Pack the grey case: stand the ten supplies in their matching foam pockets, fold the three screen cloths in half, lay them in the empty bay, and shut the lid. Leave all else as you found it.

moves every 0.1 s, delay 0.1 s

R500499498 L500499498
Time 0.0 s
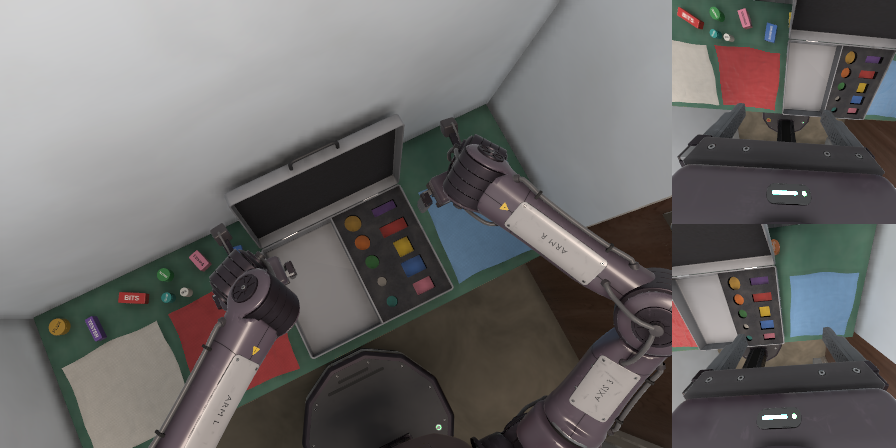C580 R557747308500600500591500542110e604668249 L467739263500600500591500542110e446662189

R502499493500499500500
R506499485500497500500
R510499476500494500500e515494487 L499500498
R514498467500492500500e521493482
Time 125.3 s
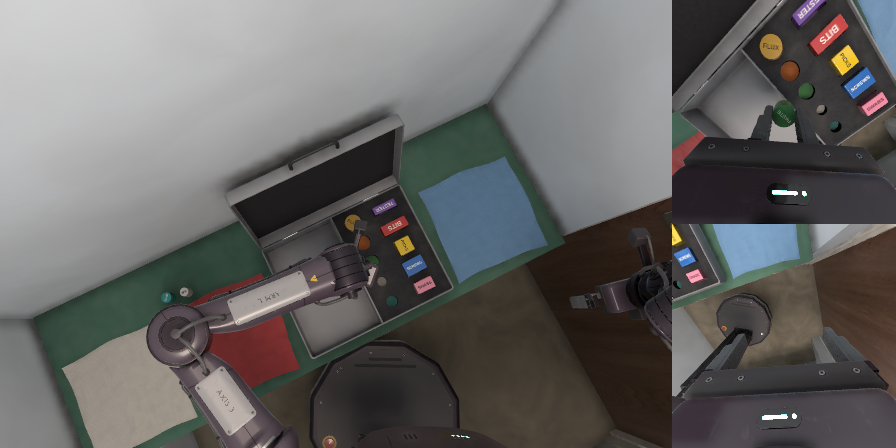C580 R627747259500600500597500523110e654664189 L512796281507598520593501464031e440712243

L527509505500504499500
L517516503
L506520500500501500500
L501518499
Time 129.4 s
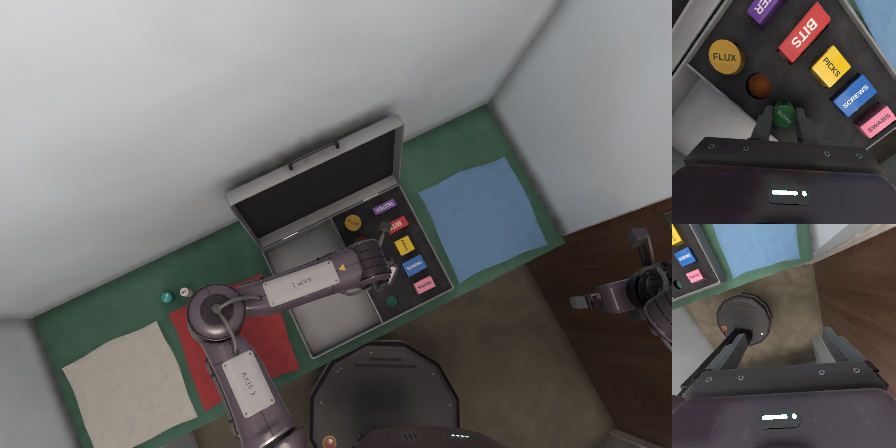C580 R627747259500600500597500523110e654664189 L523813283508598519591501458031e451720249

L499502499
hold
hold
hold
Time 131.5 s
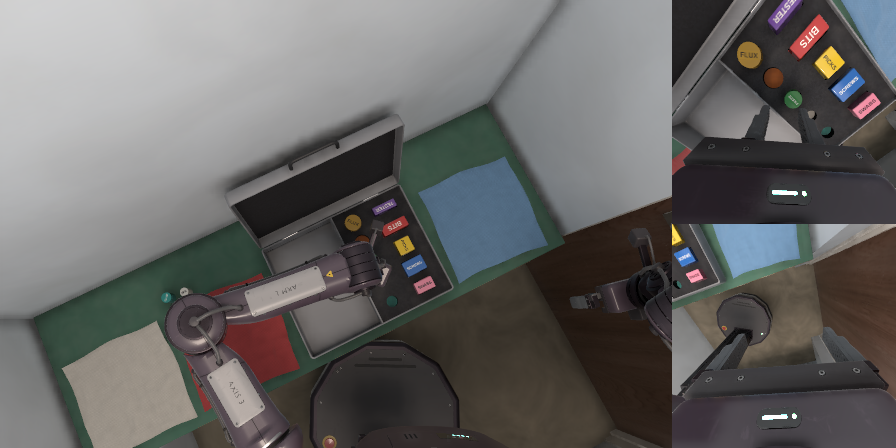C580 R627747259500600500597500523110e653664188 L516799281508598519591501458041e443713244

L457494488e468498469
L457494489e469499466
L457495489500499500500e472500464
L458494489
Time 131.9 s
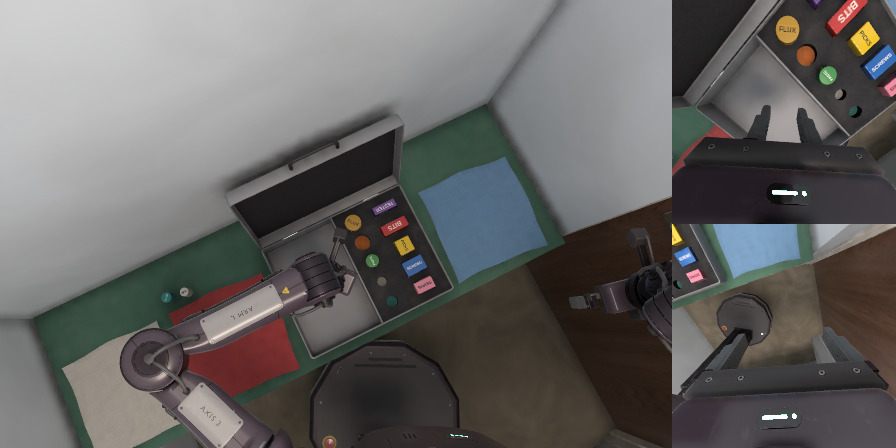C580 R627747259500600500597500523110e653664188 L497796276508598519591500459038e428712230

L458494488500499500496
L457494489
L457495489500499500500
L458496489
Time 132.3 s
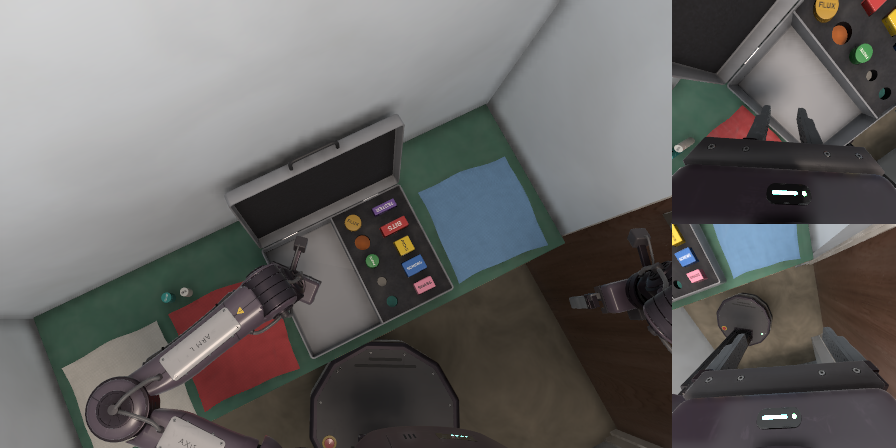C580 R627747259500600500597500523110e653664188 L478794272509598520592500460038e417713212

L458497490
L457500492500499500500
L457502493500498500500
L457504494
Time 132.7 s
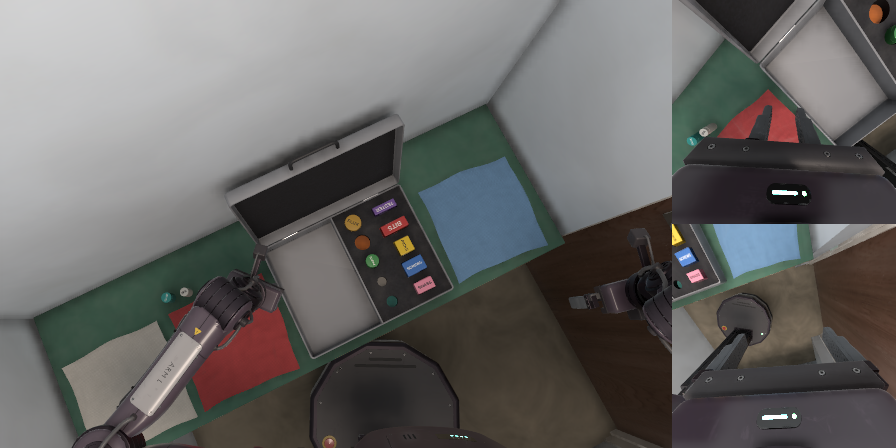C580 R627747259500600500597500523110e653664189 L459793268509598520592500461034e412715195

L457505496500499501500
L457506496
L457507495500498500500
L457506495500498500500
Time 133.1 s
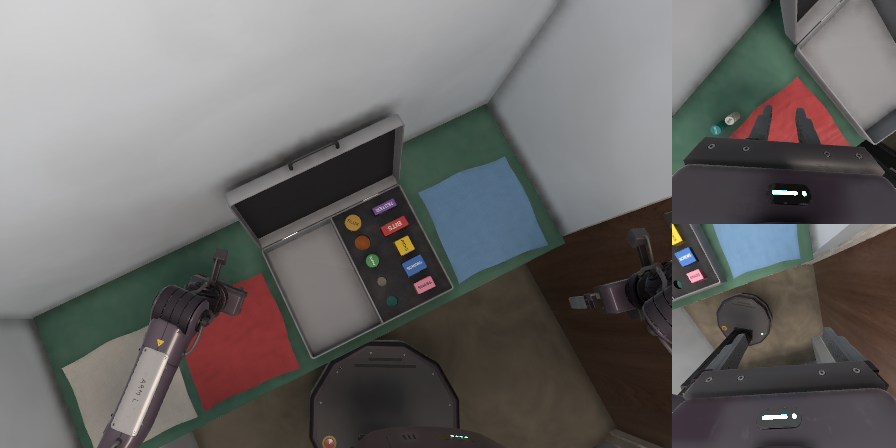C580 R627747259500600500597500523110e653664189 L440795266508598520593500462034e411716184

L458506495
L458507495500499501500
L459509496500498501500
L466518497
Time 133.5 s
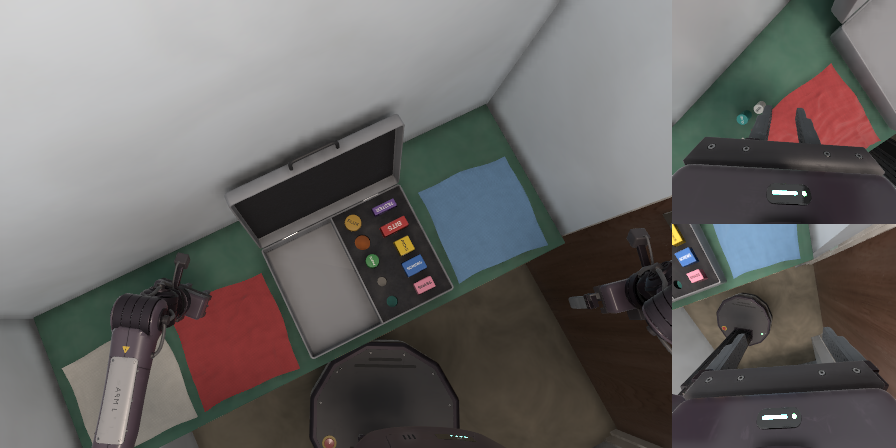C580 R627747259500600500597500523110e653664189 L421799265508598520593500464034e411716179

L475528499
L487532500
L497531501
L501525501
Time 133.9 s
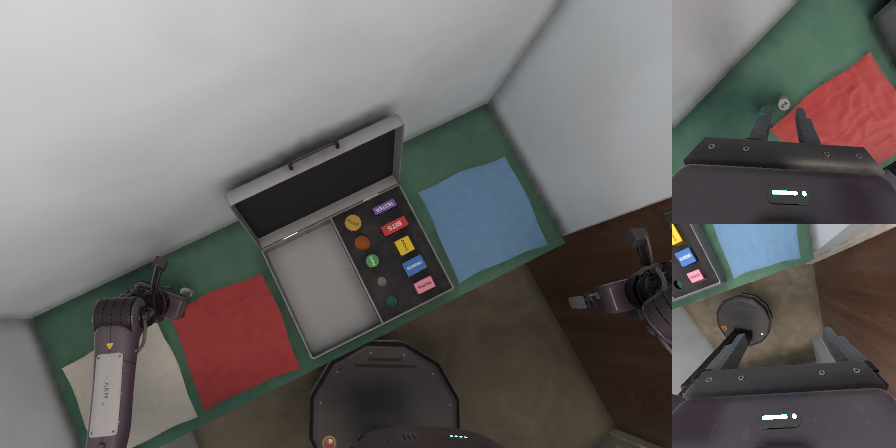C580 R626747259500600500597500523110e653664189 L409810265507598519594500465034e411716182

L502518501
L502511500
L501507499
L501505500
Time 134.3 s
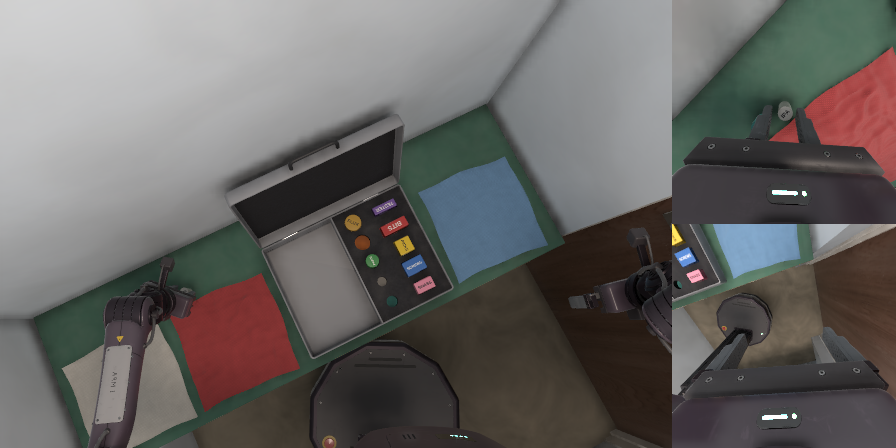C580 R627747259500600500597500523110e653664189 L409819265507598519594500465034e411717186

L501504500
L501502499
hold
L501499499
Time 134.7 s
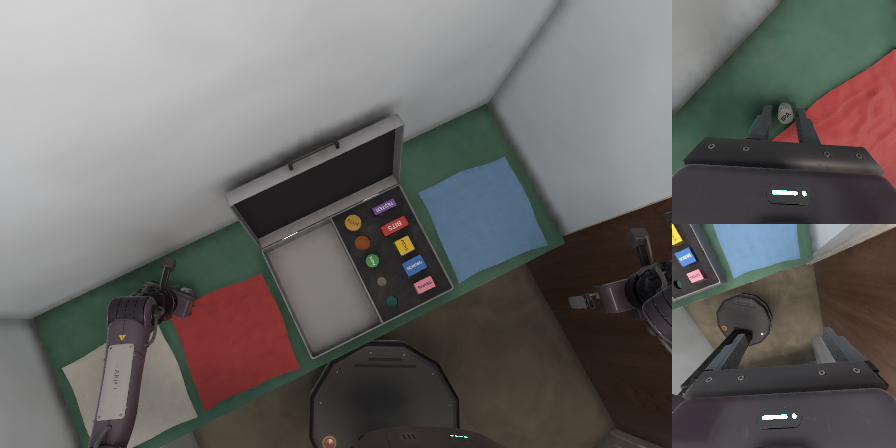C580 R626747259500600500597500523110e653664189 L409821266507598520594500465034e411717187

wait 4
L502499499
hold
hold
hold
L501499499500500500496
hold
hold
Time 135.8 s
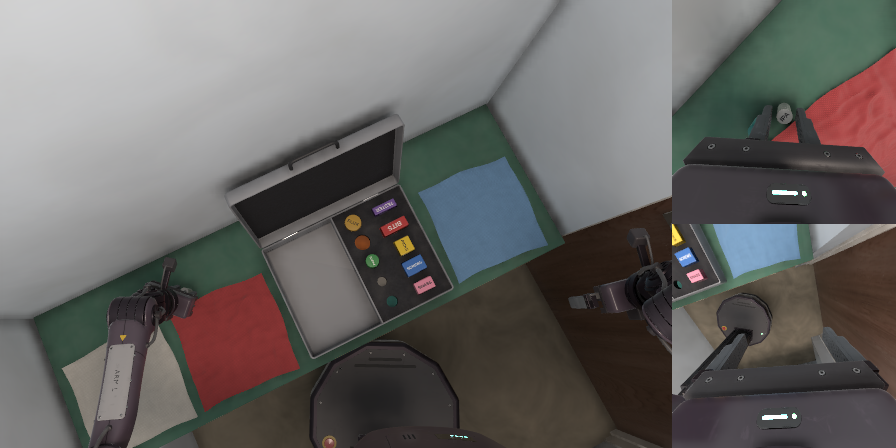C580 R627747259500600500597500523110e653664189 L409821265507598520594500465034e411717187

hold
L501499500500500500496
hold
L501499499500500500496
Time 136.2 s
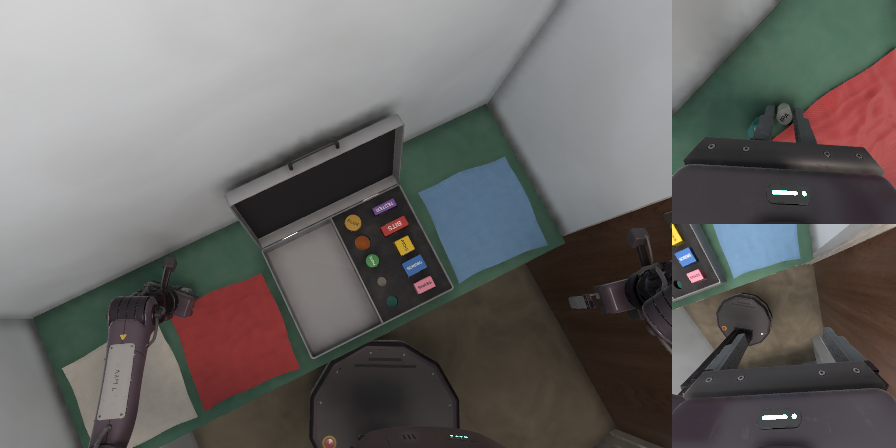C580 R627747259500600500597500523110e653664189 L409821266507598519594500465027e411717187

hold
L501499499500500500496
hold
L501499499501500500496
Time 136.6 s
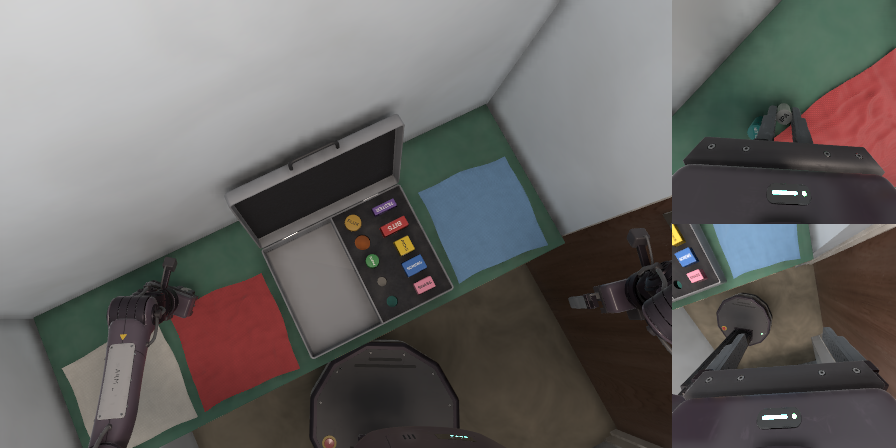C580 R627747259500600500597500523110e653664189 L409821266507598519594500465020e411717187

hold
L500499499500500500496
hold
hold
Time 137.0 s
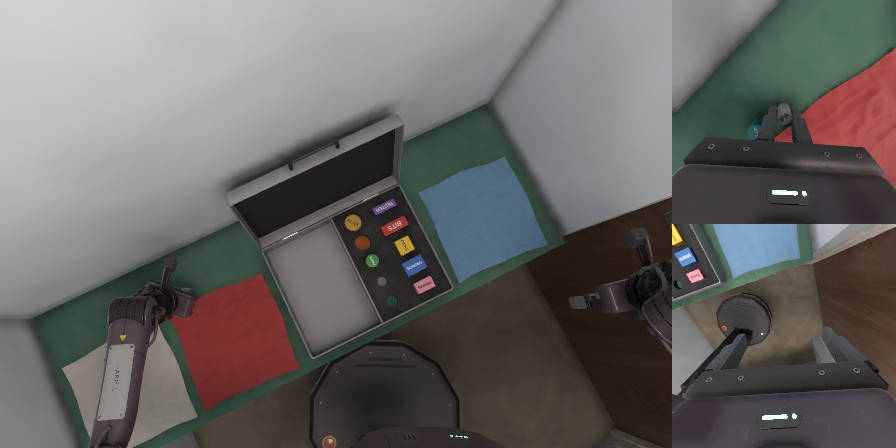C580 R627747259500600500597500523110e653664189 L409821266508598520594500465020e411717187

L501499499
hold
L501497499
L501494499
L501489499
L501484499
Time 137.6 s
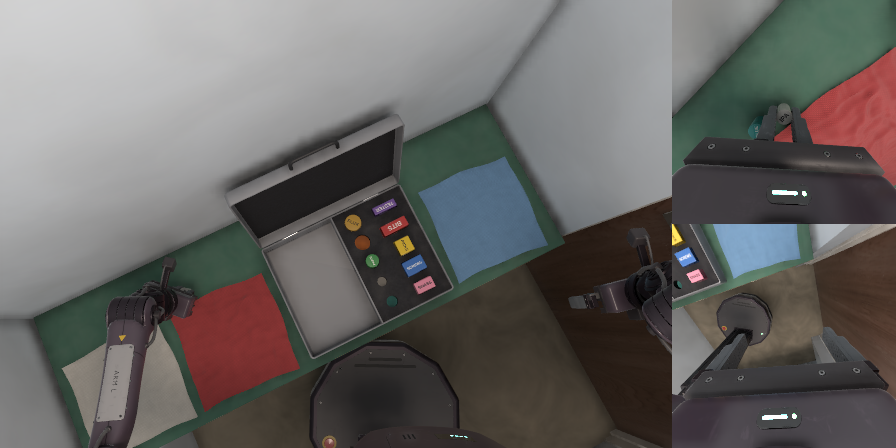C580 R626747259500600500597500523110e653664189 L410820266508598520594500465020e411717186

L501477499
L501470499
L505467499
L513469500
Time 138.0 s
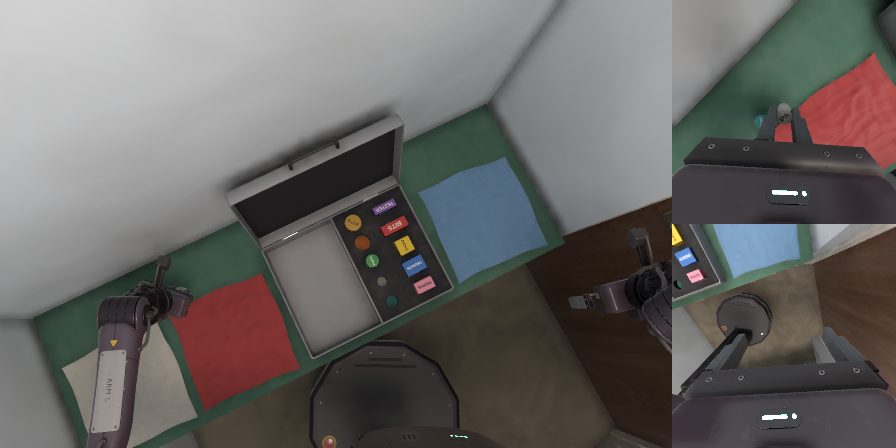C580 R626747259500600500597500523110e653664189 L410809266507598520594500466020e411716182

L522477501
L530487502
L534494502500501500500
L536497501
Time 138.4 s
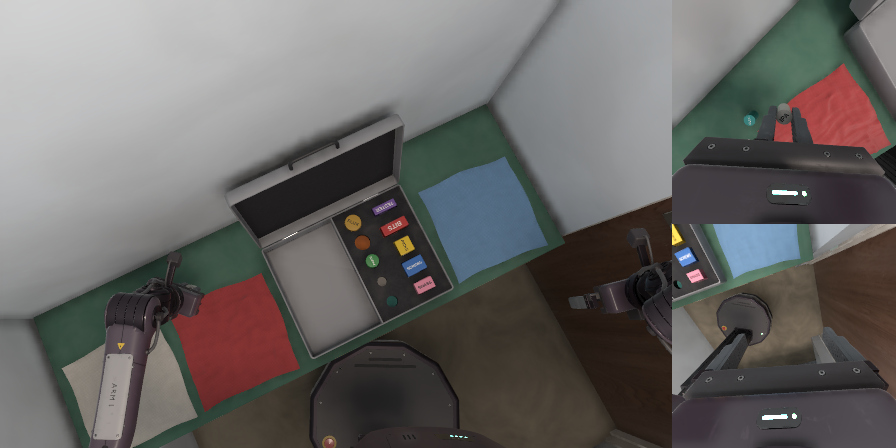C580 R627747259500600500597500523110e653664189 L420801266507598520594500465020e411715181

L535497501500501500500
L535497501500501500500
L535498501500501500500
L535498501
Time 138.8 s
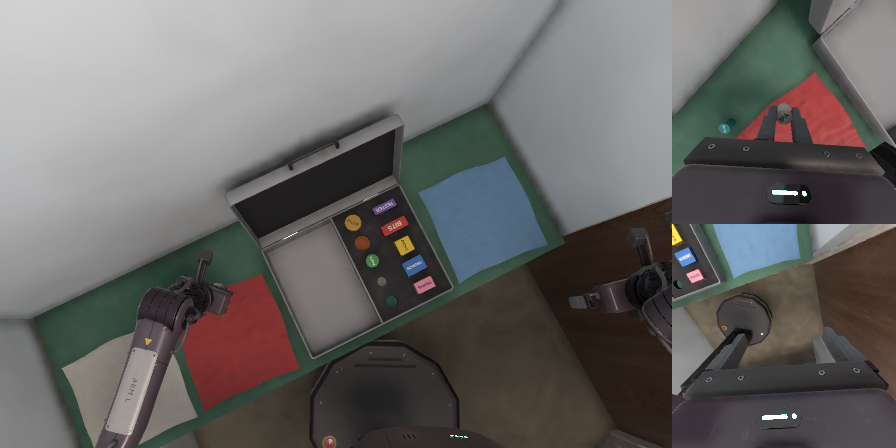C580 R627747259500600500597500523110e653664189 L436800267507598520593500464020e411716183

L535498501500501500500
L535498501500502500500
L535498501
L535498501
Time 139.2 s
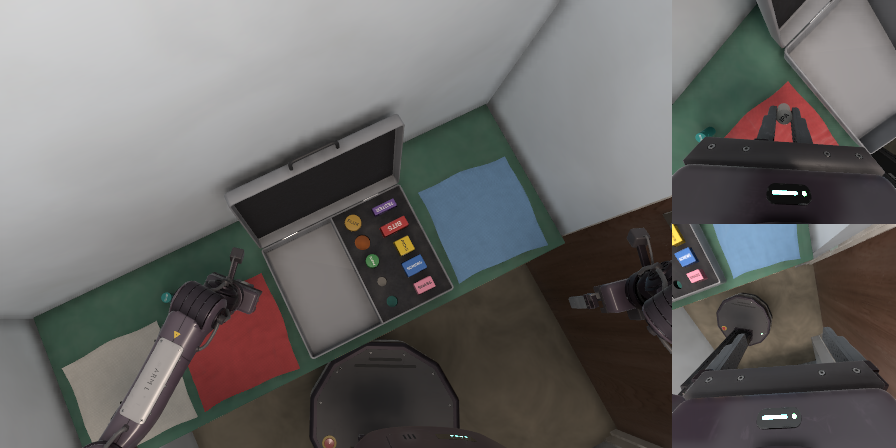C580 R627747259500600500597500523110e653664189 L451800268508598519593500462020e411716190

L535498501500501500500
Re499500503 L535497501e505499526
L535497500
L534497501500501499500
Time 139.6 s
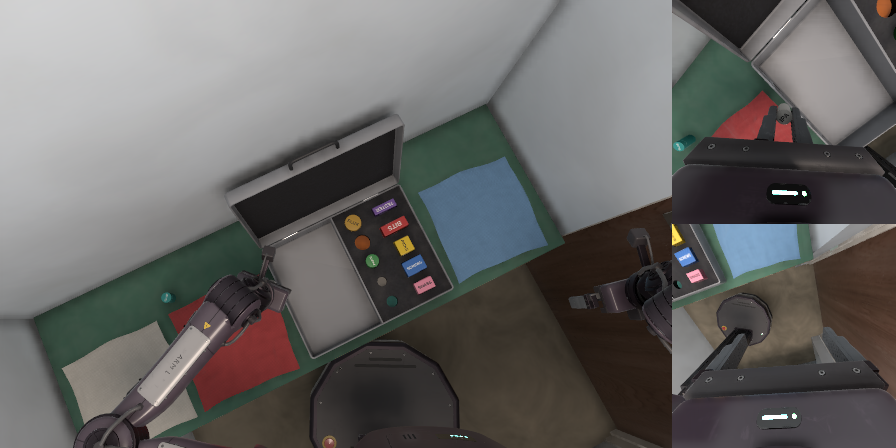C580 R627747259500600500597500523110e653664189 L466799268508598519592501461020e413716200

L534498501
L534497501500501500500
L535497500
L535497500
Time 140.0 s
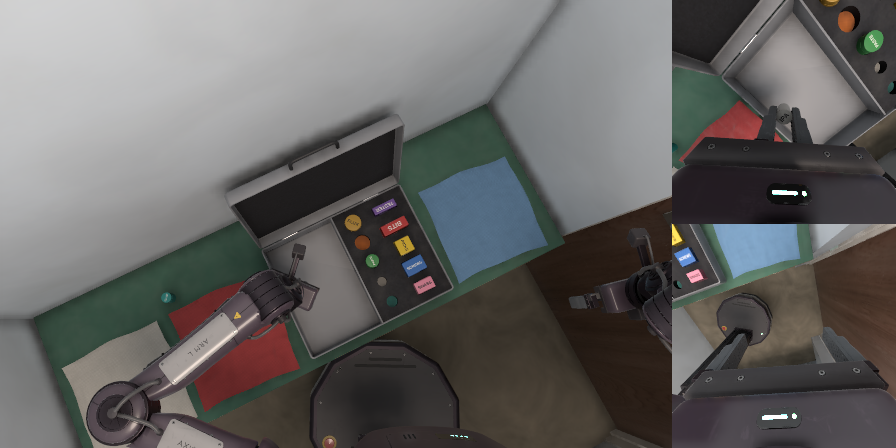C580 R627747259500600500597500523110e653664189 L482798269508598519592500460020e417717212

L535497501e518498533
L534497501500501500500e519497532
Re498499503 L534497501e521495531
Re498499502 L534497501e523491530
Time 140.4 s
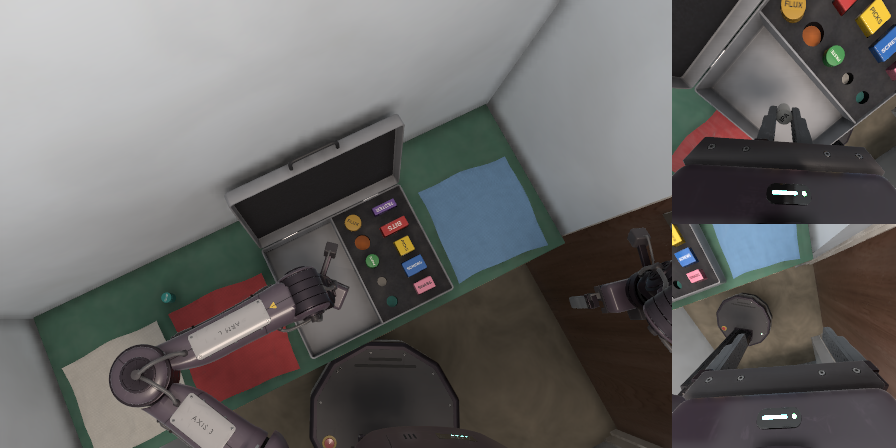C580 R627747259500600500597500523110e653664189 L497797270508598519591500459020e424716226

L534497501501501499500e525492529
L534497500e527490527
L534497500e531488527
L534497501e532491525
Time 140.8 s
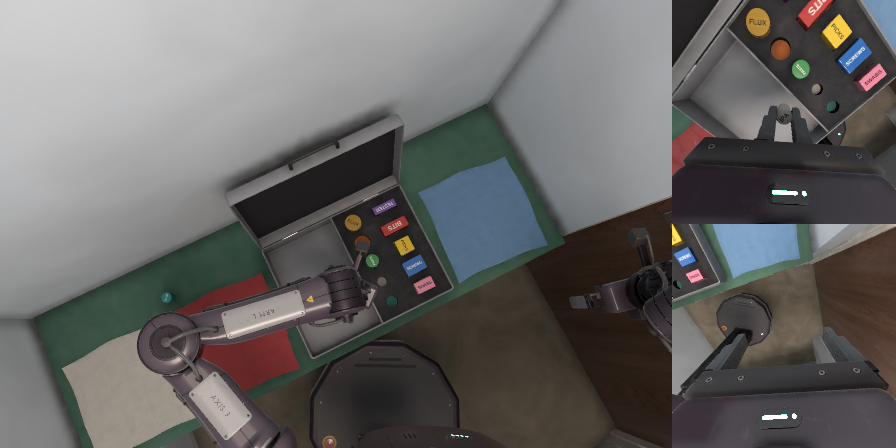C580 R627747259500600500597500523110e653664188 L512796270509598519591500459020e435712238

L533500501500501500500
L532505501
L525511500
L513519499
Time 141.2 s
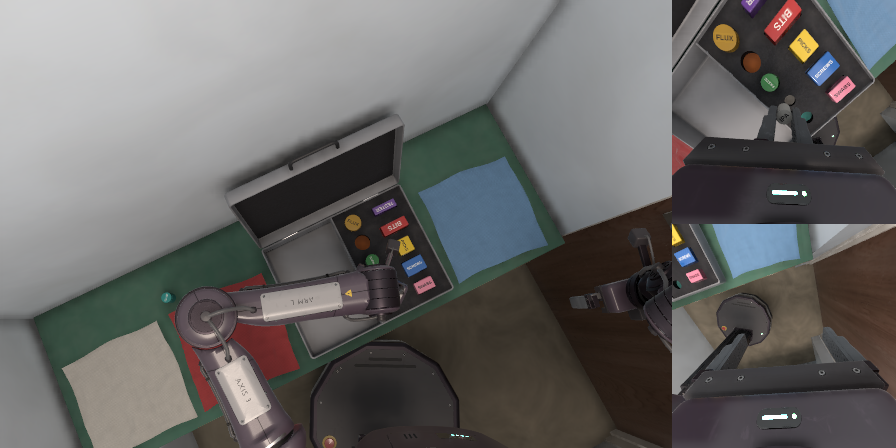C580 R627747259500600500597500523110e653664188 L527797271509598519591500458020e449711248

L504521499
L500517499
L498512499
L499507499
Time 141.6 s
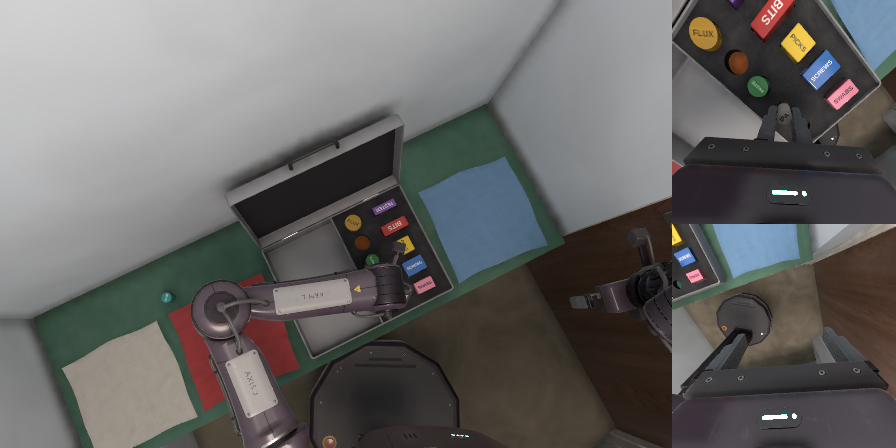C580 R627747259500600500597500523110e653664188 L529806271509598519591500458020e454715251

L500504499
L499503499
L499502499
L499502499
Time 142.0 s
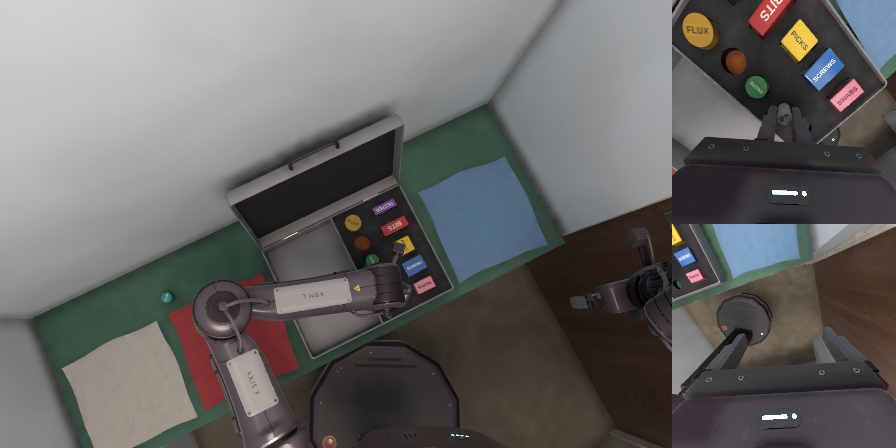C580 R627747259500600500597500523110e653664188 L529808271509598519591500458020e454717251

hold
L499500499
hold
L499500499
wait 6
L498499499
hold
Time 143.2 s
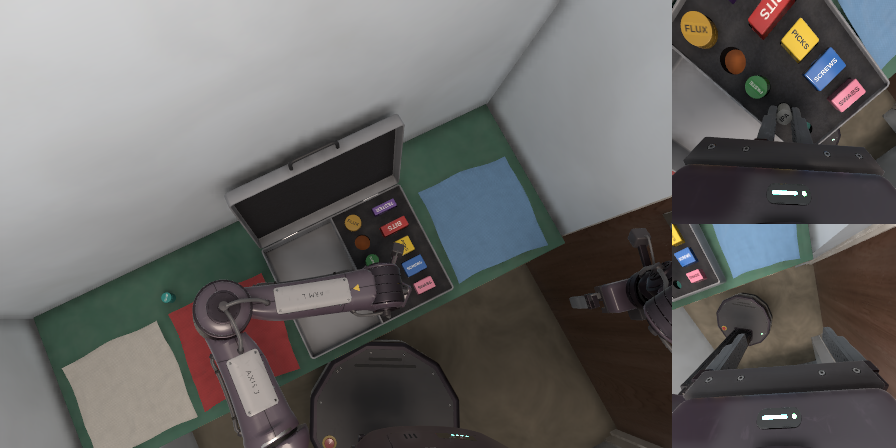C580 R627747259500600500597500523110e653664188 L529809271509598519591500458020e454718251

hold
L499500499
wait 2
L500500499
hold
L500501499
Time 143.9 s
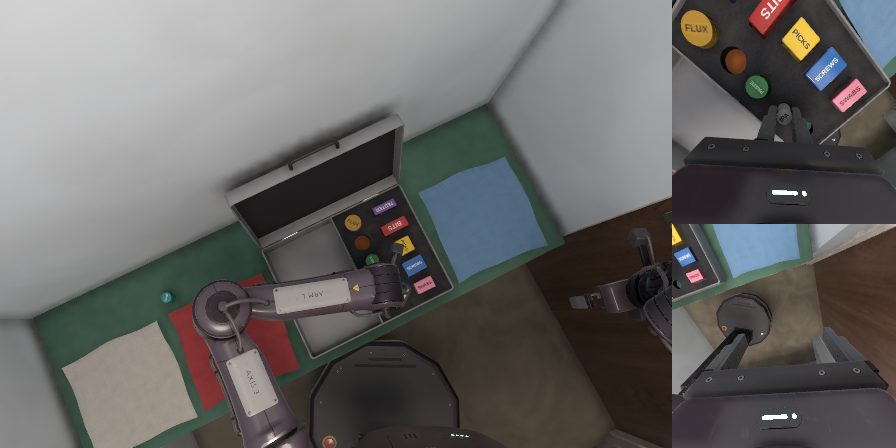C580 R627747259500600500597500523110e653664188 L529809271509598519591500458020e453718251

hold
hold
L499501499
hold
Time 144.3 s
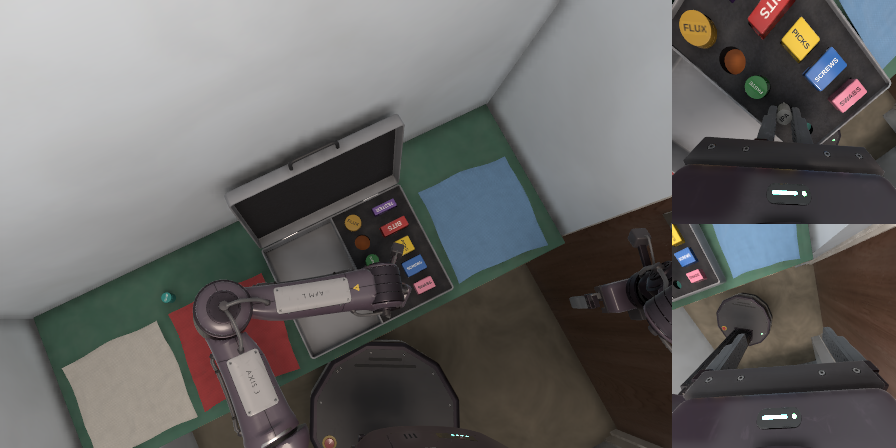C580 R627747259500600500597500523110e653664188 L529809271509598519591500458020e454718251

L499501499
L499501499
L499501498
L499502499
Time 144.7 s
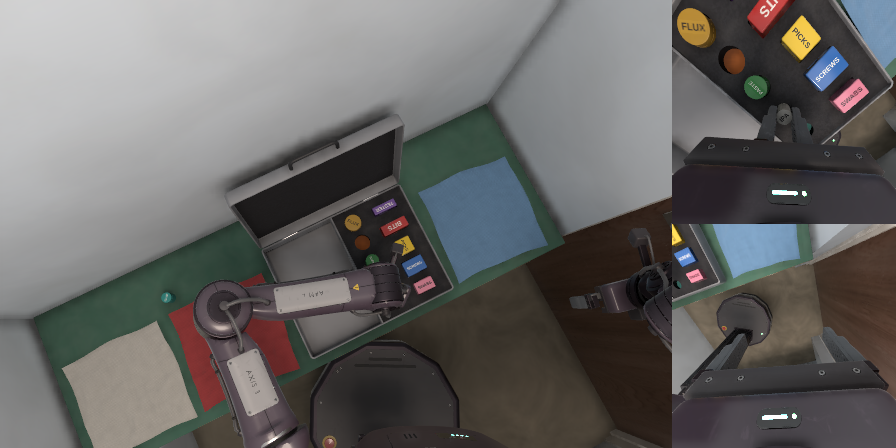C580 R627747259500600500597500523110e653664188 L529810271509598519591500458020e454718251

L499503499
L499504499
L499503499
L500503499
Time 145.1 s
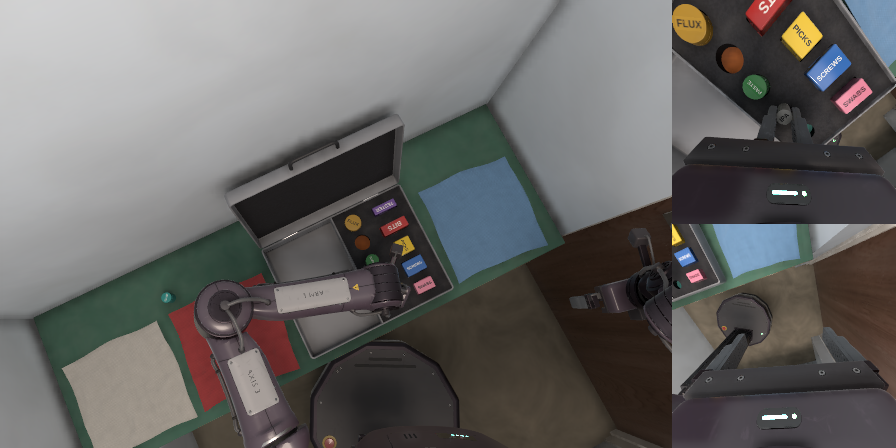C580 R627747259500600500597500523110e653664188 L529812271509598519591500458020e454719251

L500503499
L499502499
L499501499
hold
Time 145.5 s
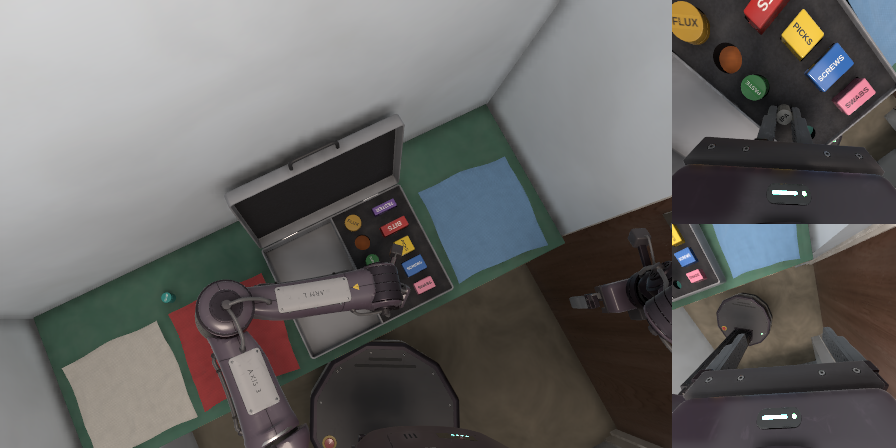C580 R627747259500600500597500523110e653664188 L529813271509598519591500458020e454720251

hold
hold
L499499499500500500510
L499499499500500500509
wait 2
